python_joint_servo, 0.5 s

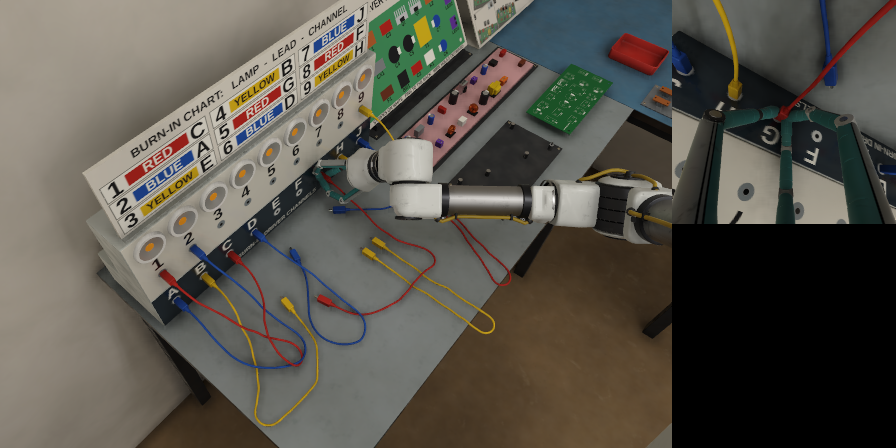R joints 26 43 -41 95 16 -57 -40, 715 -351 54, 70 -8 -71, 12 99 0, 6, tips 0 -13 198, 3 6 196, -3 6 197. Torso joints 452. Base. Camera 266 264 957, 32 -48 -82, -82 -57 1
arm.servo_j([0.453, 0.749, -0.721, 1.663, 0.271, -0.990, -0.694])
arm.gripper.move(0.006)
arm.move_thumb(0.000, -0.013, 0.198)
arm.move_index(0.003, 0.006, 0.196)
arm.move_middle(-0.003, 0.006, 0.197)
torso.move(0.452)
base.move(0.000, 0.000, 0.000)

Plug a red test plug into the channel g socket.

arm.servo_j([0.426, 0.766, -0.711, 1.698, 0.257, -0.984, -0.679])
arm.gripper.move(0.005)
arm.move_thumb(0.000, -0.015, 0.198)
arm.move_index(0.004, 0.007, 0.196)
arm.move_middle(-0.004, 0.007, 0.198)
